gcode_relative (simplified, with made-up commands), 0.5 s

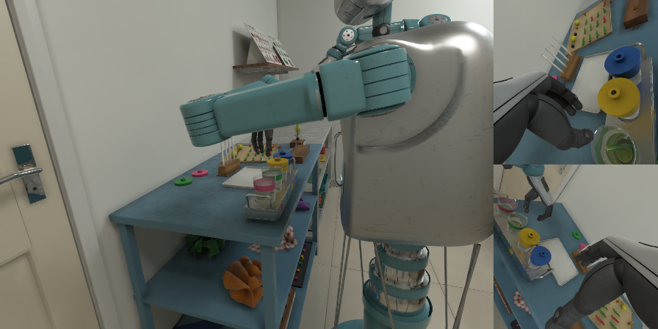R 301 -342 331, 0 0 -100, 87 50 0, 96, tips 15 -12 123, 21 106 124, 4 106 125. L 417 -57 168, -2 -1 -100, -80 60 1, 35, tips 15 -22 124, 21 -71 125, 5 -72 126. Base. Camera 44 726 378, 47 -84 -28, -88 -47 -7

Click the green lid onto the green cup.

M100 (base) 3.1 -19.4 16.3
